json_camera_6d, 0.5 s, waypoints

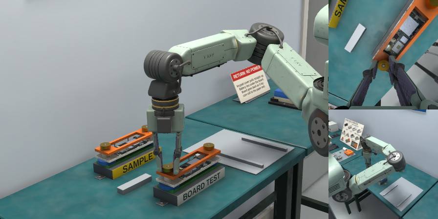R 9 133 1192, 4 94 33, 99 0 -12, 27. Base. Camera 616, -4 -94 -33
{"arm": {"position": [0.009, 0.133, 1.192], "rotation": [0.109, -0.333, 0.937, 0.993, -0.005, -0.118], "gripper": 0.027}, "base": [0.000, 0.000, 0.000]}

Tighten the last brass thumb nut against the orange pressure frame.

{"arm": {"position": [0.009, 0.133, 1.192], "rotation": [0.204, -0.331, 0.921, 0.978, 0.026, -0.207], "gripper": 0.037}, "base": [0.000, 0.000, 0.000]}
